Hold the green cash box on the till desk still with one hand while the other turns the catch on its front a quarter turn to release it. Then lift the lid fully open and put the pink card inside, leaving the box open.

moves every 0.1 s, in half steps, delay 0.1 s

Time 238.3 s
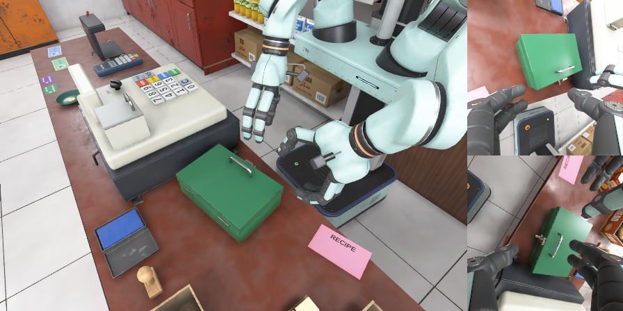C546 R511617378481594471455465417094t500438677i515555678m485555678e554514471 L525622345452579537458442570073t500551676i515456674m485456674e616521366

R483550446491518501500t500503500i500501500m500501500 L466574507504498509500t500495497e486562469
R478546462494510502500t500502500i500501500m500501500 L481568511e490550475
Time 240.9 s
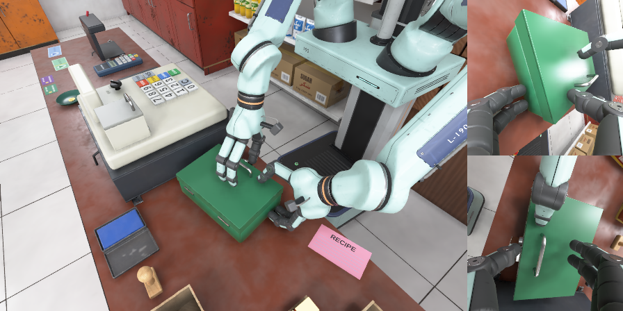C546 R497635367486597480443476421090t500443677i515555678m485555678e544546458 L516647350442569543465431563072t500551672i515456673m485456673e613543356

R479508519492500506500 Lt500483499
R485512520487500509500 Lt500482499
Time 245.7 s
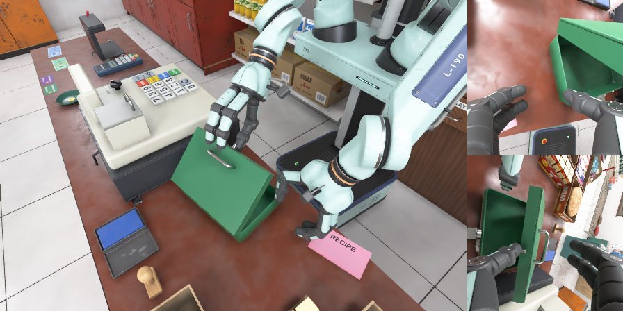C546 R491606361458571443459429442088t500445677i515555678m485555678e560514468 L527645337459591511443466575066t500545672i515457674m485456673e607522369

R461458461t500501499 L490518510
R463464460 L495520503
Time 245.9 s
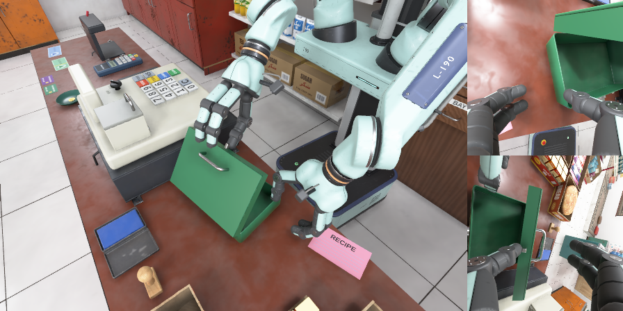C546 R487601357458571443459430442088t500445677i515555678m485555678e557516468 L525647338459591511443466575066t500545672i515457674m485456673e606522369

R467474467t500500499 L498516501
R475482474 L500512500
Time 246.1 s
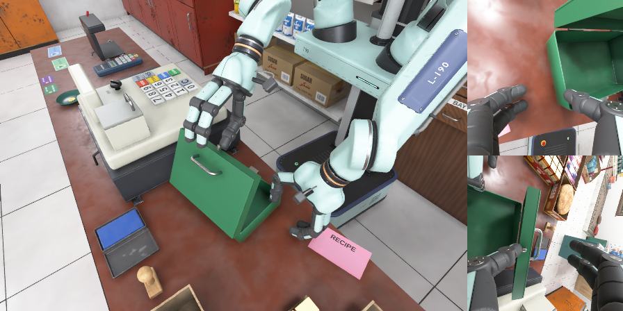C546 R483597353459571443459430442088t500445676i515555678m485555678e553520467 L525649339459591511443466575066t500545672i515457674m485456673e605524369

R485490486t500499500
hold
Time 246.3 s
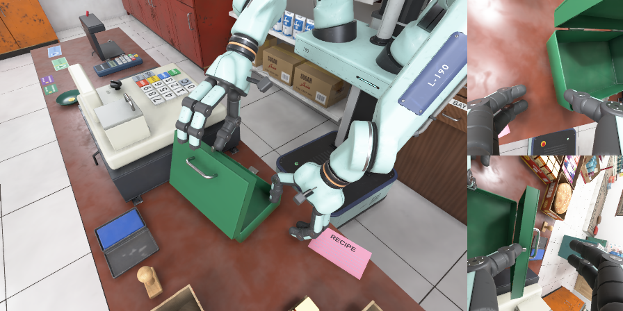C546 R480596350458571443459430442088t500445676i515555678m485555678e551523465 L525649338459591511443465575067t500546672i515457674m485456673e605524368

Rt500499501 Lt500499500
hold
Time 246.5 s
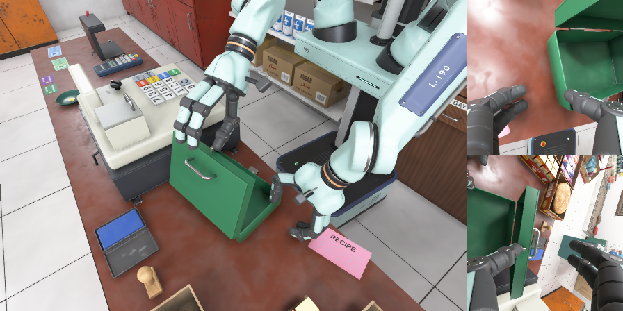C546 R480596350458571443459429442089t500444676i515555678m485555678e550524465 L525649338459590511443465575067t500546672i515457674m485456673e605525368

Rt500499500
R500502500t500504500i500496500m500496500 Lt500498501
R501506502t500508500i500493500m500493500
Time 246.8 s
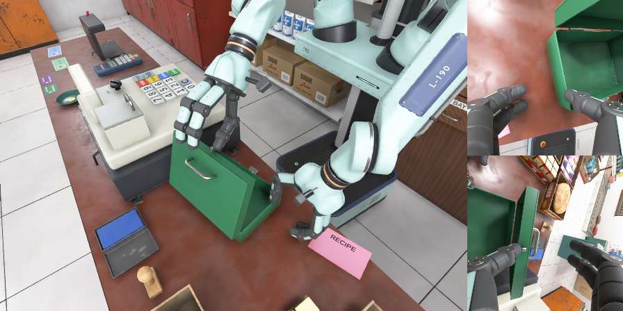C546 R480596350458571443459429442089t500443677i515555678m485555678e551524465 L525650338459590511443465575067t500546672i515457674m485456673e605525368

R498510508t500511500i500490500m500490500
R493512515t500512500i500489500m500489500
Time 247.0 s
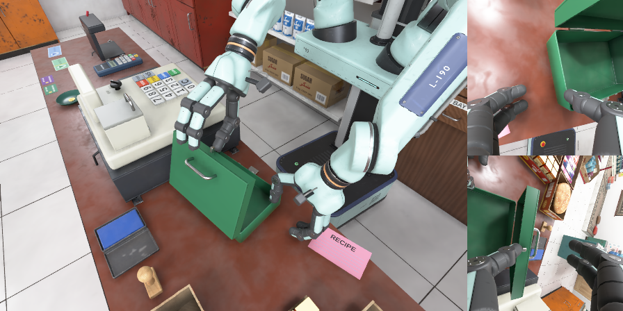C546 R480596350458571443459429442080t500448677i515551678m485551678e551524465 L525649338459590511443465575066t500546672i515457674m485456673e605525368

R486514522t500511500i500488500m500488500
R481520525t500506499i500495499m500495499 Lt500498500
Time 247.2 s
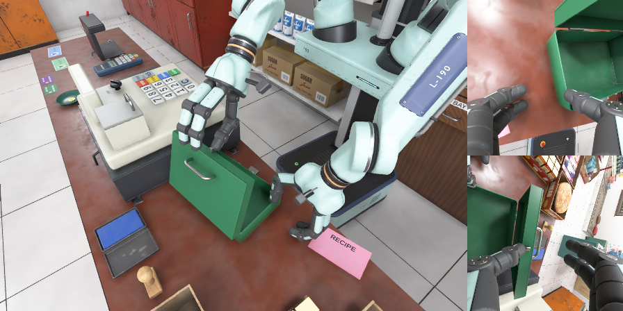C546 R480598352458571443459429443067t500455677i515544678m485544678e550522467 L525649338459590511443465575067t500546672i515457674m485456673e605525368

R480526524t500516497i500487498m500487498
R481530518t500525493i500481496m500481496
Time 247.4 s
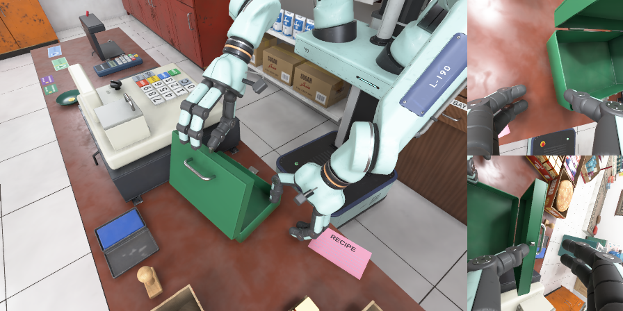C546 R478599354458571443459429443058t500459677i515540678m485540678e549522467 L525649338459590511443465575066t500546672i515457674m485456673e605525368

R483532507498500501500t500518496i500486498m500486498 Lt500498500
R486536497t500490503i500506502m500506502
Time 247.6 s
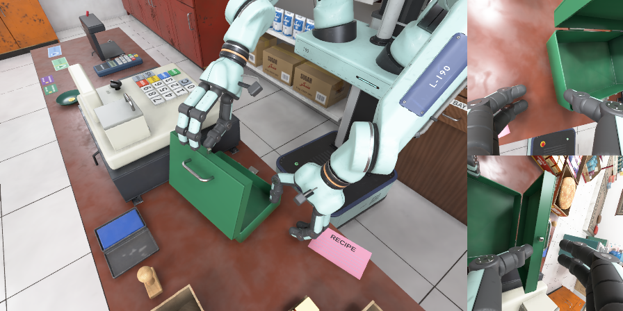C546 R476602357458571443459429443038t500471674i515532676m485532676e548522468 L525649339459590511443465575066t500545672i515457674m485456673e605525368

R486536487t500482505 L500500500
R485532481 L500486500
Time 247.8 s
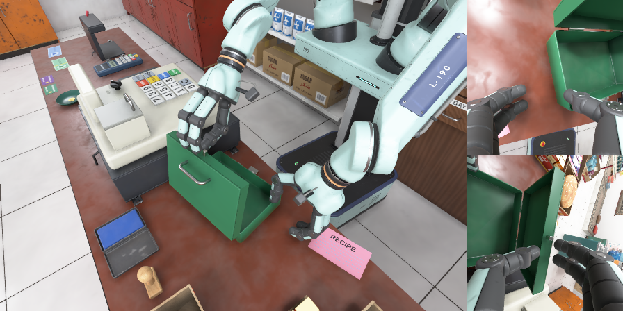C546 R475606356458570442459429443028t500477673i515527676m485527676e546524467 L525649339459590511443465575066t500545672i515457674m485456673e605525368

R481522476 L507470493
R476510475498500501500 L522460480e524478503
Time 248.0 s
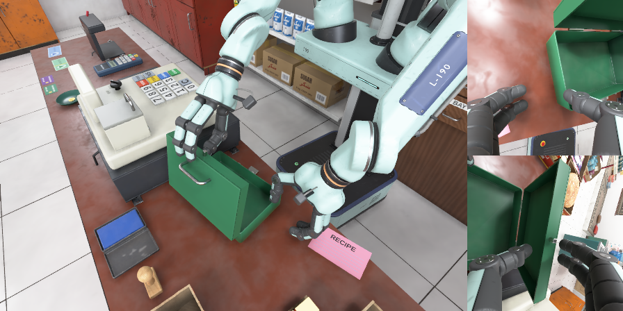C546 R473610354458570442459429443052t500462677i515537678m485537678e544531465 L525648338459591511443465575065t500544672i515457674m485456673e606523369

R472504473497500502500 L536458471502488496500t500501500e528474505
R475506471497498502500 L539464468505470494500e516468516
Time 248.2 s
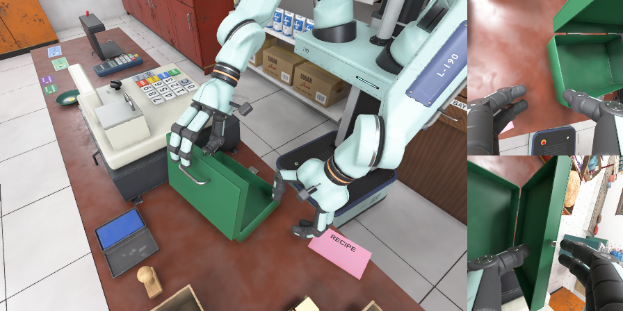C546 R470611352458570442459429443053t500461677i515537678m485537678e543533464 L527644337459591511443466575065t500544672i515457674m485456673e607521369

R476512475496500501500 L533470477508458490500e497466527
R476514480497500502500 L527478483508452487500
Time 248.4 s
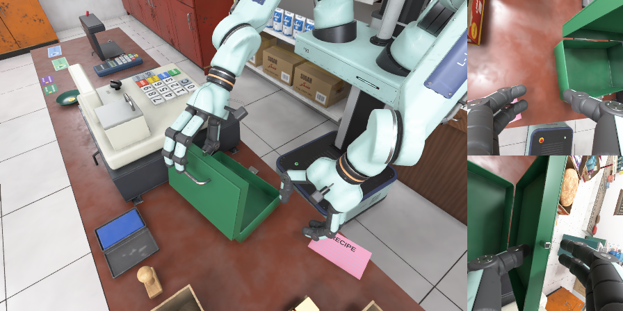C546 R468611349458569441460428444054t500461677i515537678m485537678e541538463 L531640333460591508435466568065t500544672i515457674m485456673e610518371

R481516479497500502500 L523484487508452487500
R484516480497500502500 L521488488508450490500
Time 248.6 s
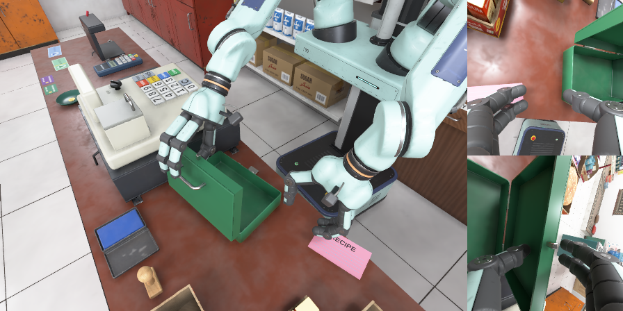C546 R465613346457568441460427444054t500461677i515537678m485537678e539546461 L535638331464593503421467551065t500544672i515457674m485456673e607513375

R484514484497500502500 L519490492508450490500
R486512487497500502500 L517490493508452487500
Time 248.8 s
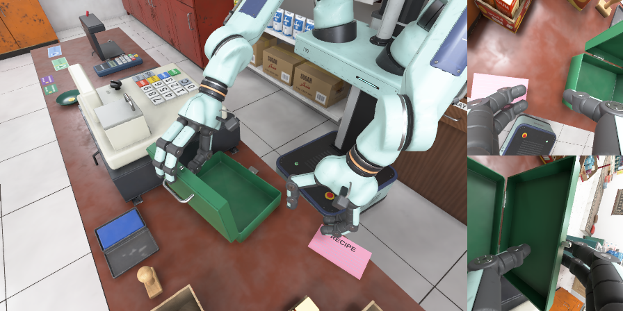C546 R463615344457568440461426445054t500461677i515538678m485537678e539549460 L536637329466594501414468539065t500545672i515457674m485456673e606512377

R489512491 L516490491508452487500
R492510491i500498500 L516490491508450487500
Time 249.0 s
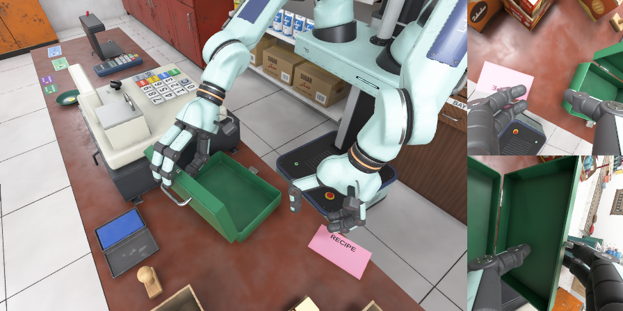C546 R462616343456567440461426446055t500461677i515539678m485537678e538553460 L538636329470595498407471522065t500545672i515457674m485456673e603511381

R494506495498500501500i500498499 L517492493508450487500
R495506496 L517492493508452487500
